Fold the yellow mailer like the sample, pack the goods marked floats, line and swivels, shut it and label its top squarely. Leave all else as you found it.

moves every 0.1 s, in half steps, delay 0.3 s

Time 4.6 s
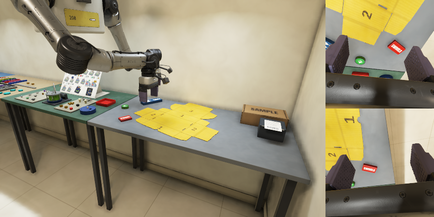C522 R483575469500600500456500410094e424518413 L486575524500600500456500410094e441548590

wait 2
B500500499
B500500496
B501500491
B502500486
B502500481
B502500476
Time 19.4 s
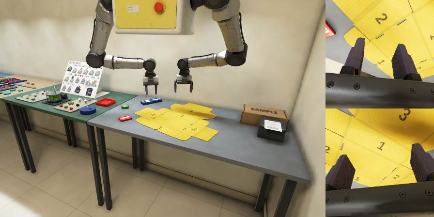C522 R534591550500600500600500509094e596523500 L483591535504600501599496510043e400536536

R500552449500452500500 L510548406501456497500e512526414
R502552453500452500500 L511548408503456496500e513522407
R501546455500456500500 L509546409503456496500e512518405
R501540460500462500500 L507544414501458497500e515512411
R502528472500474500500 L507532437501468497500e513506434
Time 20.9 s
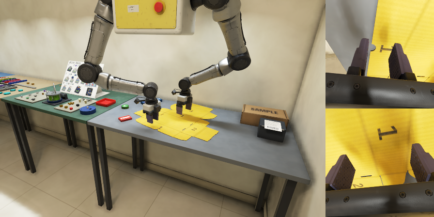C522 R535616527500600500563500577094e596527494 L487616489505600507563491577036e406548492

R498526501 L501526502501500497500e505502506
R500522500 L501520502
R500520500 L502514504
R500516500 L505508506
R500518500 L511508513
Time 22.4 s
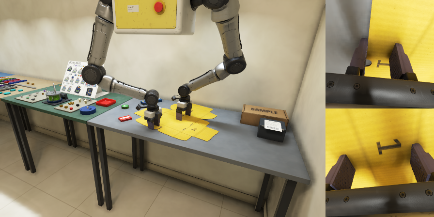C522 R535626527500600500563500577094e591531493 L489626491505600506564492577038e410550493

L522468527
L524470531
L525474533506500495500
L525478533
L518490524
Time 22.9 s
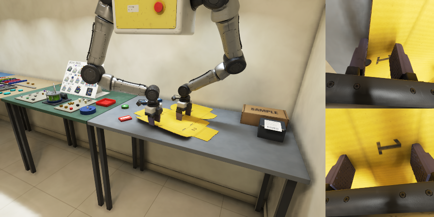C522 R535626527500600500563500577094e591531493 L490619493505600506564492577038e409550494

R497520495 L509504514
R498520496 L496518497
R499520498 L486526485508500494500e487494491
L484532481507500492500
R500520500 L481536480508500494500
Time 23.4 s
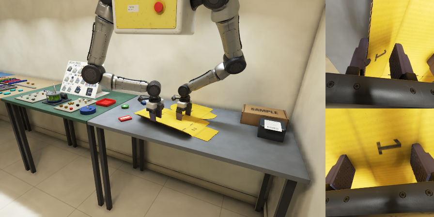C522 R535626527500600500563500577094e591531493 L491615494505600506564492577038e409550494

L484524485
L493508495
hold
hold
hold
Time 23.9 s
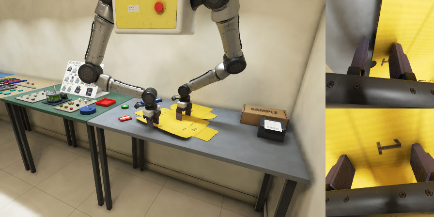C522 R535626527500600500563500577094e591531493 L488622490510599512563485576036e406549491

hold
hold
L496500502
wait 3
L498508501503500496500
L499516503505498493500
L501512506507498492500
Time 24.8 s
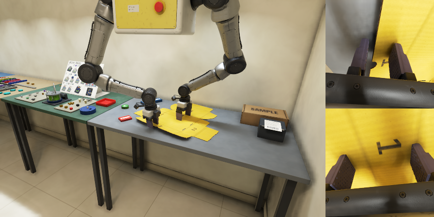C522 R535626527500600500563500577094e591531493 L488622490510599512563484576036e406548491

L505502511512500492500
L508490512518500487500
L507476510523500482500
L509466514523500482500e480488468
L511462519519500484500e483490470
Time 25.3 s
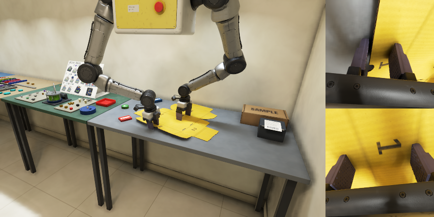C522 R535626527500600500563500577094e591531493 L488624492515597518561476575036e406548490

L519458526514500489500
L525456534510500493500
L532462542506500495500
L533472546505500496500
L534484548506500495500e523512524
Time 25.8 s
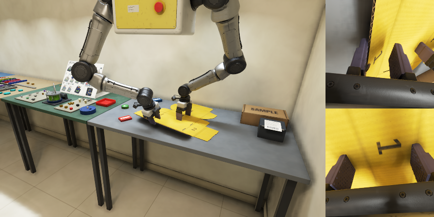C522 R535626527500600500563500577094e591531493 L491616495529590534557455569037e402546484

L537494549508500494500e526514525
L537504549512500492500e527514520
L533516546513500489500e525512515
L528524540513500489500e525510510
L523530533513500489500e525508492
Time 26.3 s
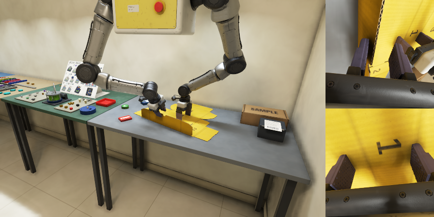C522 R535626527500600500563500577094e591531493 L500609505533586539555449567036e406548489

L517532525512500492500e524506475
L511532519508500494500e523504469
L511530517e520506481
L506522513e513506494
L501508506498500501500e506502490
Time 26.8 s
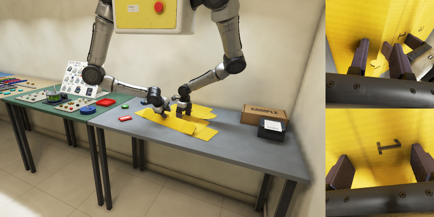C522 R535626527500600500563500577094e591531493 L507614514540578548550438560035e412550488

L496494500495500504489
L489484490489498510500
L479478479482498513476
L472484469477500518500
L469494464476502520465
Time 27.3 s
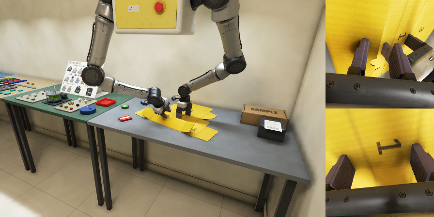C522 R535626527500600500563500577094e591531493 L507615514539579547550439561036e412550483

L468502462473500522500e495500503
L469508464473500522500e500500504
L469514464477500518500e497498499
L469522464484500512500
L481522480492500506500
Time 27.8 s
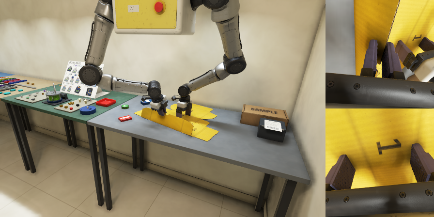C522 R535626527500600500563500577094e591531493 L501611506525592530558461571011e410549483

L496520497
hold
hold
hold
R500510500
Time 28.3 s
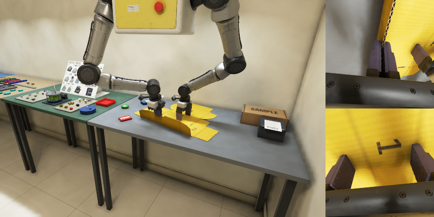C522 R535626527500600500563500577094e591531493 L495611500516597519561475575002e408548482

R500498500 L501518502
R500470500e515484508 L506518495498496501500
R502438499 L516518488498492501500
R509420496499504498500 L534516470498486501500
R514418482499512498460 L549516454498478501500
R519432462500528500460 L550516447498476501500e557506452
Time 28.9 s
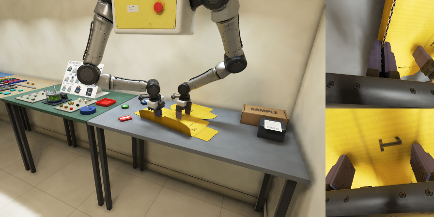C522 R534622527500600500563500577094e593530494 L495611499516597519561475575002e409548481

R523454442500542500460 L545514450496480500500
R529470426500554500500 L534512459494486501500
R532480415500562500460e543506419 L523512469494490501522
R534484415498564501460e541504414 L511512481
R533484417498564501460e536502409 L501510488
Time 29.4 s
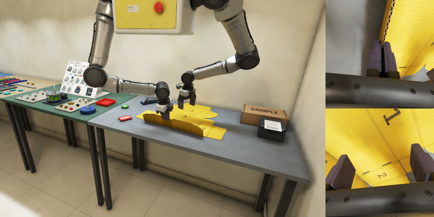C522 R538604518500600500580500560088e605524488 L507611489512596524547473584002e420549470

R534484415500564500460e534498406 L497496488
R532484415500562500468 L489476487
R532484418500562500500 L470454499
R532486420500564500500 L446450513e445484502
R531490425502562499500 L422468527503496505500e432482511
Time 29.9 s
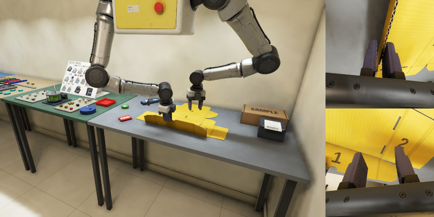C522 R547599495500600500600500504043e615525464 L508610486512597522544475586017e424549467

R528492433506562499500 L404490540507490510500e430480512
R522500445511562499500 L398508547512480516500e441478506
R518506454514562498500 L400516542515474522500e459480498
R517508461518562496500 L424514532514478520500e475486494
R517510463519562498500 L451512522511484514500e487494495
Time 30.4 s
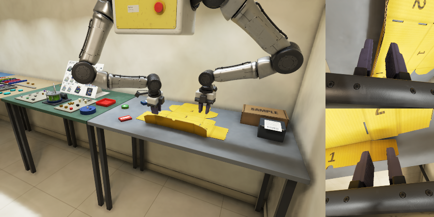C522 R555595475501600503585501447024e621520439 L489602492506597526541474588024e409545467

R519510462519560498500 L474506510
R519510462518560496500
R517508461518562496500e487494455
R517508461518562496500e487494460
R517508463518558496500e484496461
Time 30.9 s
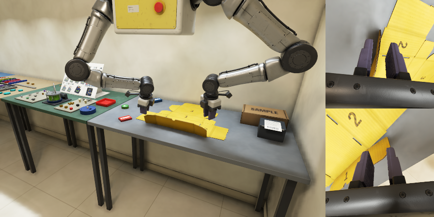C522 R560598464509598517542511410024e620517421 L474605499489593534531471590024e402541467

R517508465518556496500e479498457
R511506472513542498500e478498455 L500502500
R505506482509528500500e477500462
R497506495504520500500e477510476
R488506503502518499500
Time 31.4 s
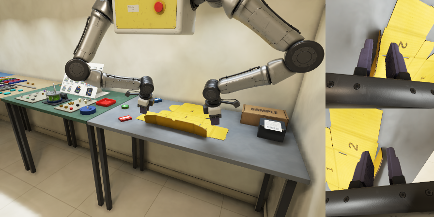C522 R564600454524594523491526404024e615515409 L474605499489593534531471590024e402541467

R475510512500526500500e452536479
R464516517500536500500e424550468
R460518517500542500500e410554466
R461516516500540500500e407548467
R471512514499530498500e424534477
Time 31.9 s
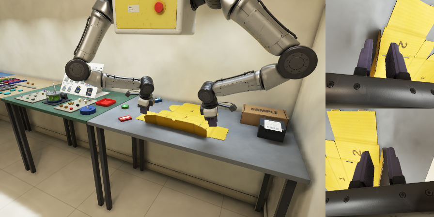C522 R561602455529594520468529410024e607520402 L475605499489593534531471590024e402541467

R481508507499520498500e449522487
R493504503500510500500e475510494
R498500501
hold
hold
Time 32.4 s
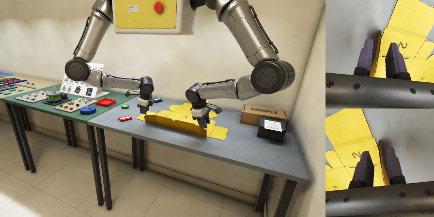C522 R553605458534593510444529422024e586530395 L474605499489593534531471590024e402541467

hold
hold
L502500499
hold
L502500499
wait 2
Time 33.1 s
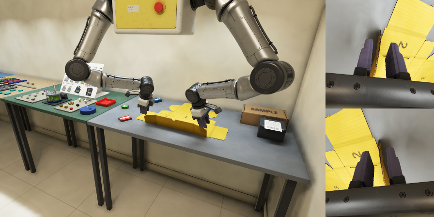C522 R553605458534594510444529422024e586531395 L475605499489593534531471590024e402541467

R504514503502502499500e486502494 L498514505
R510528506e472506487 L497530512502498499500
R513544509504502498500e459510484 L493544519
R516552510506502499500e451512486 L493552521504498498500e512506501
R515546508504502500500e452510488 L493546521504496498500e517502485
R511534504502502499476e460508491 L495534513502498499476e514502489
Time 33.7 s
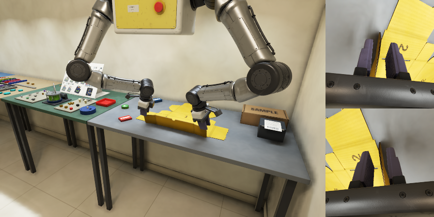C522 R555609459534593511443530423024e583531394 L474609501489593535530470590024e403542468

R507518501502502499500e478504495 L498516505
L499504503
L500500500
hold
hold
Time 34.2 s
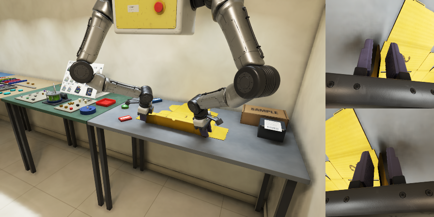C522 R558618460535593513442532425021e572534391 L473618504490593536529468590024e406543467

hold
hold
R502498504499496498500 L501500502500502500500
R507494514497478493500e487502495 L504496513503522507500
R513490527493456486500e480502494 L513490527507546514500
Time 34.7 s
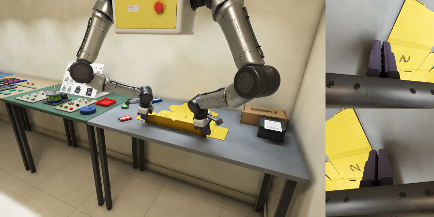C522 R558618460535593513442532425002e572534391 L473618504490593536529468590002e406543467

R514486542490430478500e512506512 L525484537510570522500
R511482555487412473500e550508534 L538482542513586527500
R501480562486404471500e562508546 L550482538514594529500
R490482562486404471500e558508552 L556484528514596529500
R478486560486404471500e552510553 L561486517514596529500
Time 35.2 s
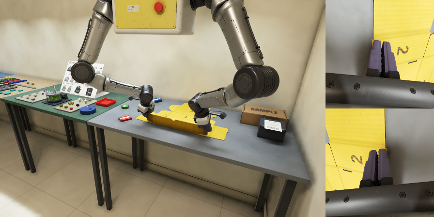C522 R561616467540589522481532407002e572534392 L477616511495589545565469569002e404545475

R466490554486404471500e546510553 L564490504514594529500
R458492547486404471500e540508554 L565492493514596529500
R450496540486404471500e533508555 L563496483514596529500
R445500529485406469500e529508555 L558500474514594529500
R441504520485404469500e526508554 L552504466514594529500
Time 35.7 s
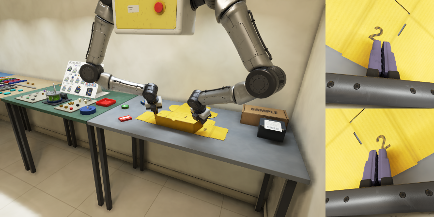C522 R556612483533583544568511428002e587537405 L492612516517583553598489486002e406549497

R440510509486404471500e523506553 L543508455515596531500
R439512498485404469500e523504556 L535512448515596531500
R444516485485404469500e521502557 L522516445515596531500
R448518476483406470500e518502556 L511518444514594529500
R462518472486422476500e515502546 L500516453512578525500
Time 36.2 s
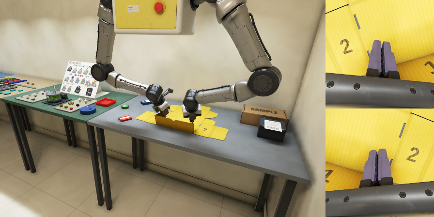C522 R540612489511584553598482509002e595539420 L507612506537584540549518415002e415550514

R476514474489442481500 L494514465510560520500
R491510482492466488500 L493508481505534511500
R497506490496488495500 L494506492500512504500
R506502499500510504500 L495502504496490497500
R518498509503532512500 L497496517494468492500
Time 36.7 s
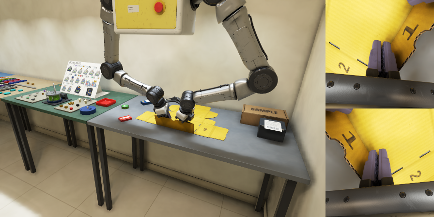C522 R529615484495589546565468569003e598540432 L509615495540589523481533407003e425550526

R534492519509556518500 L495492536490444485500e474502473
R550488525511576523500 L492486553489424477500e465500464
R558488519512584525500 L482486555488416475500e461500457
R560490509514584524500 L474488552488416475500e461500452
R560492500514584524500 L465492548487416473500e462500449
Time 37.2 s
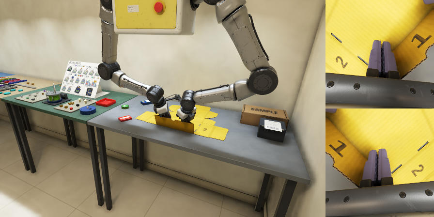C522 R533614487501587550585473545002e597540428 L509614499540587530512527405002e422550523

R559494494514582524500 L460494542488418475500e465498450
R549498487510568522500 L462496532490430480500e473498458
R536500487508552516522 L468498522492448484522
R521500492506528508500 L482500513497472490500
R509500496504510503500 L493500503501490497500
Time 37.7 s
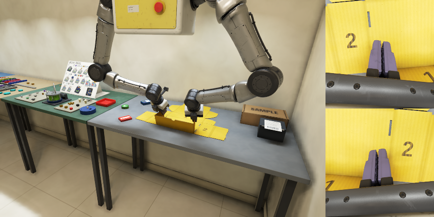C522 R547611488521583552595494471002e593538415 L502611512530583547579506439002e412550510

R504502498500502500500 L498500501500498500500
hold
hold
L500500500
hold
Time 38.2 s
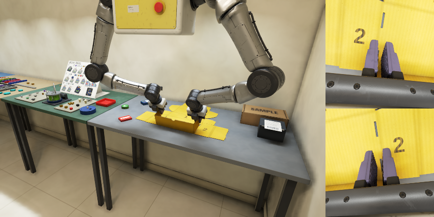C522 R551611487526583550589500454018e591538411 L499611514526583550589500454014e410550505

R500498500 L500498500
R497486493e508494498 L497488493
R493474486 L490476485
R497462475496500502500 L483462479496500502500
R504456467490500507526 L472456484489500505526
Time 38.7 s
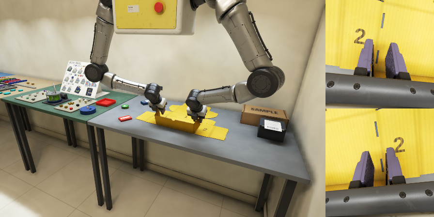C522 R551611487526583550589500454024e591538411 L499611514526583550589500454024e409550505

R530470474480500514500 L462470509478500509500
R555492485471498518500 L456492537468502511500e463476556
R576508497464498522500 L449508560460502515500e466470576
R586516498459498526500 L446516568455502517500e470466581
R587522496459498526500 L445522566455502517500e475466577
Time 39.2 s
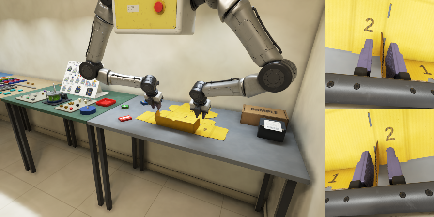C522 R554602480519589541589502454024e598532408 L491602512522589539589499454028e403547506

R583528493465500524500 L447526561460500515500e481466567
R574538487473500518500 L445538551469500510500
R558546483484500512500 L450548540481500507500
R540544481 L462544523
R527532487 L477532511498500501500
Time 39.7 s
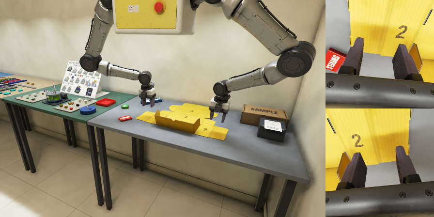C522 R576608478497600509589506454050e616519417 L477608530508600503589494454050e395538526

R510516493 L488516503
R501506497
hold
L500500500
R500502500 L500504500
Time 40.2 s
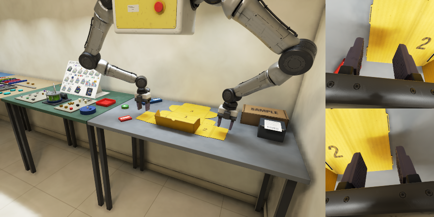C522 R584616475493600504589508454050e618517419 L470616535506600497589493454050e393535529

R498516501 L500518500
R497532499 L499532498
R497540499497500499500 L498540496
R499538498 L501538497499500498500
R498528501 L502528499
R496518502 L502518499
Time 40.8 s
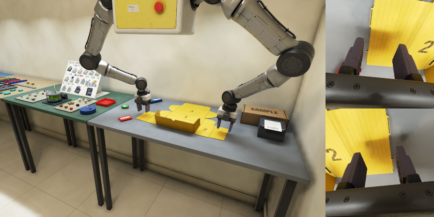C522 R584620475494600504588508454050e617520420 L470620535506600497589493454050e394536528

R491508504 L508508494
R486502507 L514504491
R480502510 L519504489499500498500
R484502508 L519504489
R491500504 L515502490
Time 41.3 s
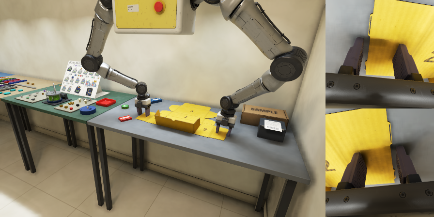C522 R583626475495600502589506454051e614524422 L470626534506600497589494454051e397538527

hold
R493498503 L514500491
R493496503 L514496491
R492490502e508494503 L513492494
R490484503 L511486495
R488478508 L513478494
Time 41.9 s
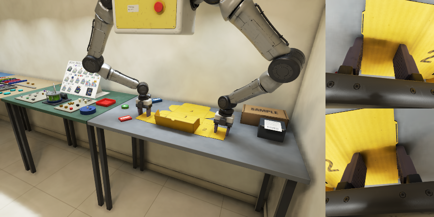C522 R582626476495600502589505454051e613525422 L471626533504600498589495454051e399540526

R486474509 L514472493
R483470511500500500500 L518468491500500500500
R478468510498500496500 L522468490502500504500
R473470513497500493500 L527468487503500507500
R469472515495500489500 L531472485505500511500
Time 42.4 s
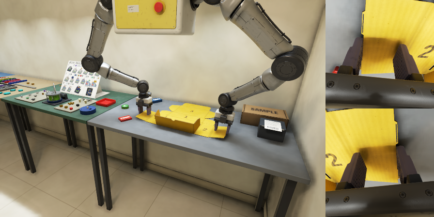C522 R581622476496600502589505454052e615523422 L472622533505600498589495454051e397539527

R466476517493500486500 L534476483507500514500e538520501
R464482517493500486500 L538480482508500516500
R463488520493500486500 L540486481507500514500
R463492520494500487500 L540492481506500513500
R466498517495500489500 L534498483504500509500
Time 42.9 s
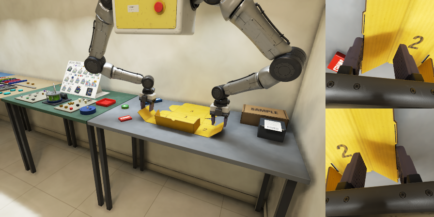C522 R577614479508600496588491454052e613525423 L476614531492600504589508454052e402541527

R475502512497500493500 L527502487503500505500
R491506504501500502500 L509508496499500498500
R511510495506500513500 L489512505495500489500
R529514486510500520500 L471516514490500480500
R537516480511500523500 L460518519489500477500
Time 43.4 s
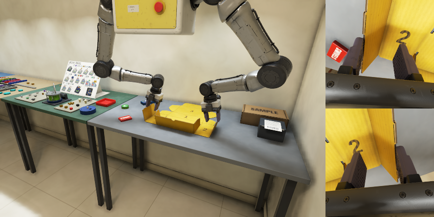C522 R570610482522597488586475455051e607533429 L484610527478597511586524456051e414547525

R541512480514500524500 L457514521487500473500
R542504482514500524485 L459504522487500473486
R528496498509500518500 L482494522491500482500
R508490525504500509500 L517490521496500491500
R497480555503500507500e506504530 L549482527497500495500e529506524
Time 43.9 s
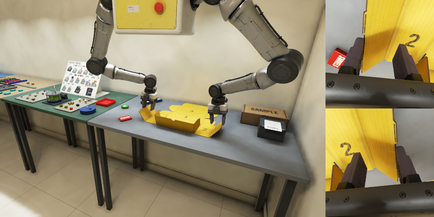C522 R577613479507600496588492454050e614525423 L476613531493600503589508455050e402541527

R492474575503500507500e503510543 L567476537497500493500
R493480586503500507500e497520548 L575480546497500493500
R492496584503500507500e489526550 L571494546497500493500
R496520575 L562520541497500495500
R499538563501500502500 L551540536
